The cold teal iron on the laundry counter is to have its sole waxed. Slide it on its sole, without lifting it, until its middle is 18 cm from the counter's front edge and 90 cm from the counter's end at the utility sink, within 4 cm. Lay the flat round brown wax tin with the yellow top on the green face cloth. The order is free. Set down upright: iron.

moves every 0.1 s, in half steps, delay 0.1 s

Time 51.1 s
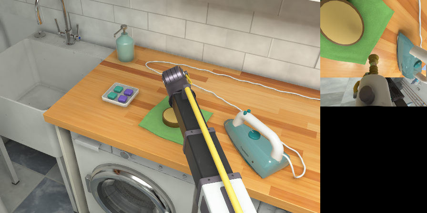C540 R532697466535593511590463521040e520654434

R542496452504492462500
R542498452503492464500
R544500454505494464500
R546502458506494462500
R548502460506494462500
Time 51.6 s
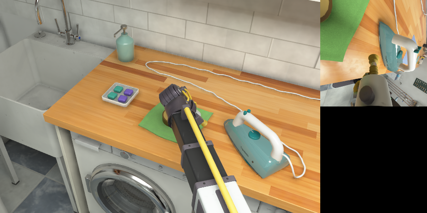C540 R544697452565574519570433524040e519661419

R550504462504494462500
R553506466503494464500
R559512472503496472500
R563518479503498480500
R556520490502498490500
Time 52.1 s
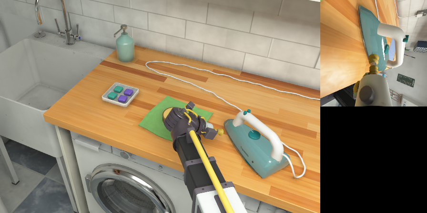C540 R558698443583550526544414524040e523672407

R546518500
R532514503
R518510505
R508504502
hold
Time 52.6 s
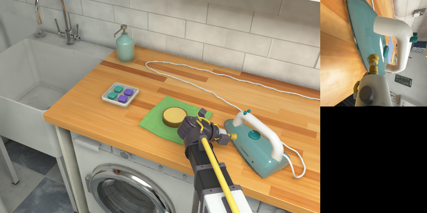C540 R568702443585546527540412523040e531677405

hold
hold
R510506496500500500460
R522512493
R526514493
R522510497
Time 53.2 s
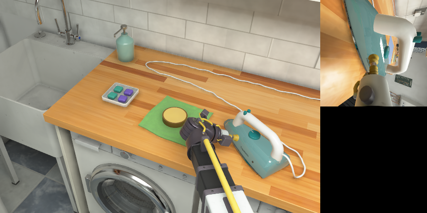C540 R571704442585546527540412523040e534679405

R516508501
R512506502
R506504502
hold
hold
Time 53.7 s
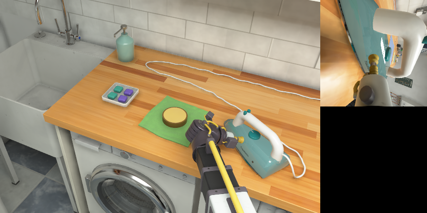C540 R575706442585546527540412523000e537680404

hold
R504498496
R514498495500500500500
R526498489
R535498487
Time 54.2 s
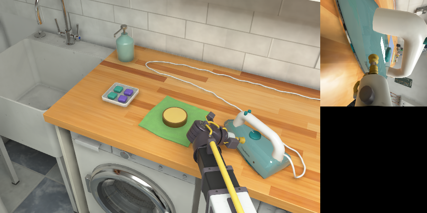C540 R576706442585545527540411523000e538681404

R545500484
R551500482
R557500478
R559500478
R557500480
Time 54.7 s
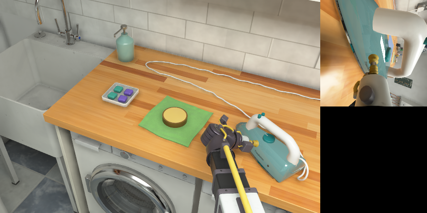C540 R588706437585545527540411523000e547681400

R549500484
R541500486
R533500487
R526500491
R518500495
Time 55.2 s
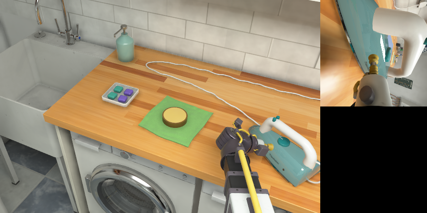C540 R598706434585545527540411523000e556680396

hold
R504500498
hold
hold
R502500498500500500530
hold
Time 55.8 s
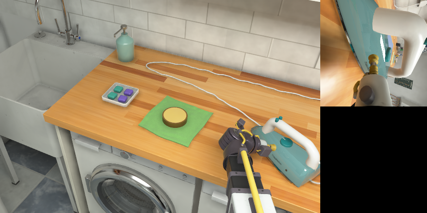C540 R600706433585545527540411523000e558680396

hold
hold
hold
hold
R492496500
R478492495
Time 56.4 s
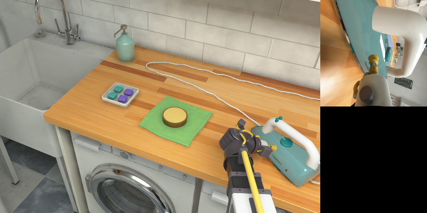C540 R601706433585545527540411523040e558681395

R462480488
R449464484
R451444484
R462428488
R478428493
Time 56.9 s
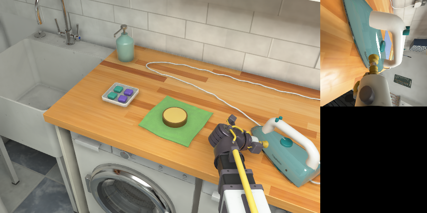C540 R591698430585545527540411523040e551674392

R486440495
R492462498
R496482500
hold
hold
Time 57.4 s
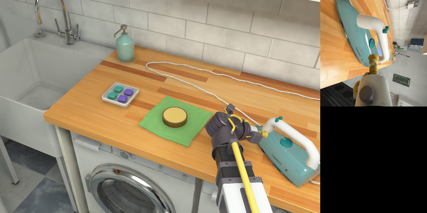C540 R587686429585545527540411523040e548664391

hold
hold
hold
hold
hold
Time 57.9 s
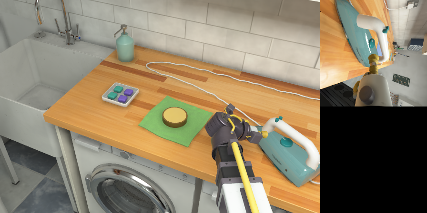C540 R587686429585545527540411523040e547664391

hold
hold
hold
hold
hold
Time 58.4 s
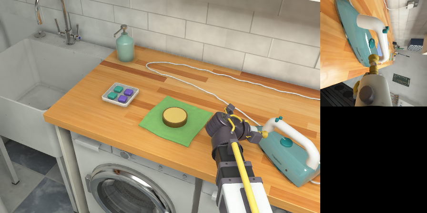C540 R587686429585545527540411523040e548664391

done
